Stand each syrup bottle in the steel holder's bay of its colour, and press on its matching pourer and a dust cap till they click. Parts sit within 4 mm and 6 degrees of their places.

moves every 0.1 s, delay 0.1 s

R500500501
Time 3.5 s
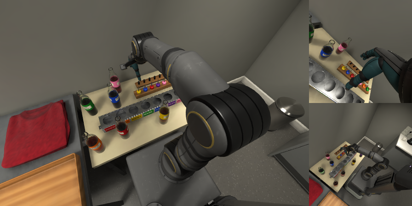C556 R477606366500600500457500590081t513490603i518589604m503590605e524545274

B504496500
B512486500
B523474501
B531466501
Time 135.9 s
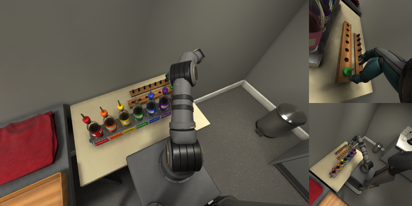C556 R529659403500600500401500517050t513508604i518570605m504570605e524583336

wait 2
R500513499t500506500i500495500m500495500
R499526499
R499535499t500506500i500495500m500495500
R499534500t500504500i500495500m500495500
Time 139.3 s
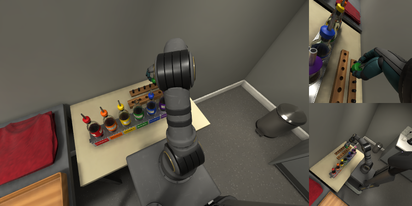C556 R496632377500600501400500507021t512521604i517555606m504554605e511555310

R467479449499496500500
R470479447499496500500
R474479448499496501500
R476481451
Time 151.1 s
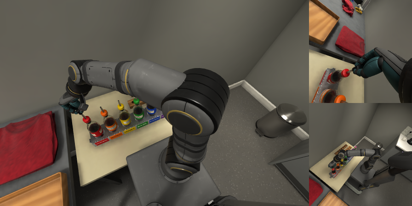C556 R424612317500600500400500500005t512527605i519545606m503545605e515545281

R501507501
R501507501
R501505501
hold
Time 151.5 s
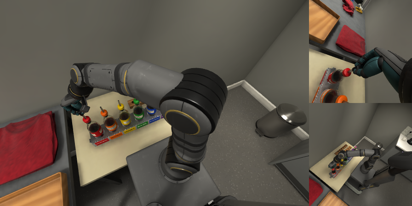C556 R424615317500600500400500500005t512527605i519545606m503545605e514545281

hold
hold
R500505501t501505498i499495498m500499499
R500509501t500501500i500499500m500499500
R501510501t500499500i500501500m500501500
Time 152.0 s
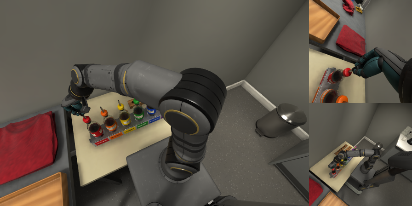C556 R424616317500600500400500500007t512526604i519546606m503545604e514545282

Rt500499500i500501500m500502500
R501501501t500498500i500502500m500503500
R500497501t500497500i500503500m500504500
R500493501t500493500i500511499m500510500
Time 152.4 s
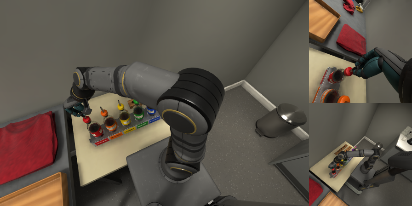C556 R424618317500600500400500500011t512524605i519548606m503547605e514546282

R500489501t501495499i499510499m500510500
R498487501t501499500m500507501
R494488501i499502500
R489492501
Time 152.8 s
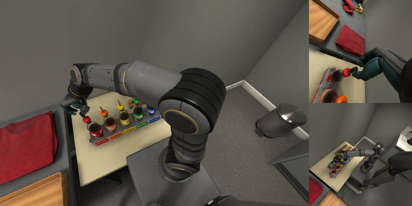C556 R423614317500600500400500500025t513520605i518558605m503557605e514546281

R488498501
R491504502
R496507502
R499509501
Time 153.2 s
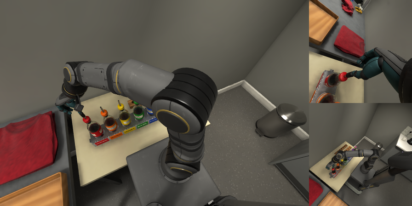C556 R419614317500600500400500500024t513521605i518558605m503557605e511546282

R500512501
R500515501t499500500
R500517501
R500518501
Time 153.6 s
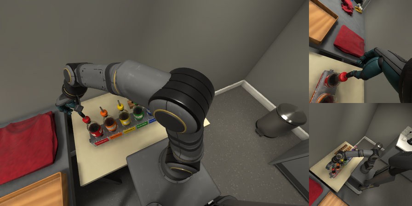C556 R419614318500600500400500500024t514521604i518558605m503557605e509546283

Rt498500501
R499518501t498499501
R499517501
R498501502500500500500t497498501i500501500m500501500
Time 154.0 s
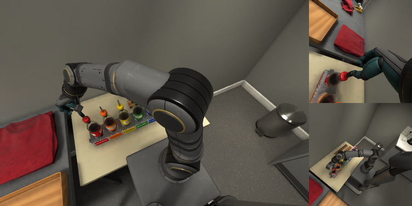C556 R419615318501600500400501500023t514522604i518558605m503557605e508546283

Rt497497501
hold
hold
Rt498499501
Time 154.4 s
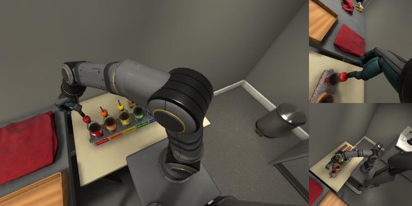C556 R419614318501600500400501500026t513519604i518559605m503558606e510546282

hold
Ri500501500m500501500
R502497503t498495500i500504500m500505500
R504489506t498494500
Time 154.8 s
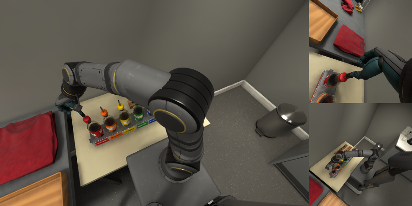C556 R419614318501600500400501500029t512519605i518560605m503560606e510546282

R510492516
R518505527t501499499
R525521538500501500500t502501499
R528529544
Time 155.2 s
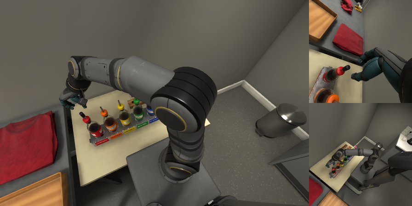C556 R424615325501600500400501501035t512515605i518563605m503563606e511546284

R530532547500502500500
R531533548
R531533548
R531533548500501500500
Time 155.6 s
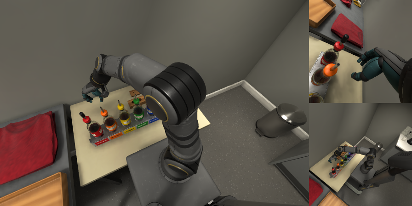C556 R435626342500600500400501502035t512515604i518563605m503563606e506548289

R531532548500502500500
R531532548
R531532548500502501500
R531533547
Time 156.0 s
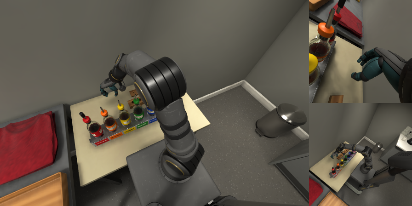C556 R446638359500600500400500504035t513515604i518563605m503563606e500553299

R531533547500502501500e487523536
R531533547501502500500
R530532547501502500500
R530532548
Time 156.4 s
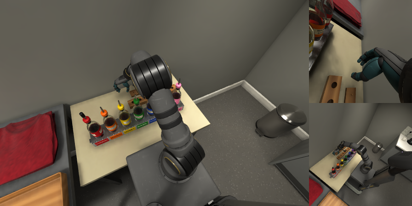C556 R457650376500600500400500506035t513515604i518563605m503563606e497562313

R530532547500501500500
R529531545
R527528540501501500500
R523525535501501501500
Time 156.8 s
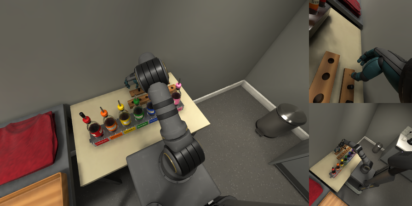C556 R466660390500600499400500507035t513515604i518563605m503563606e497572323

R516521525
R510520515500501500500
R504514506
hold
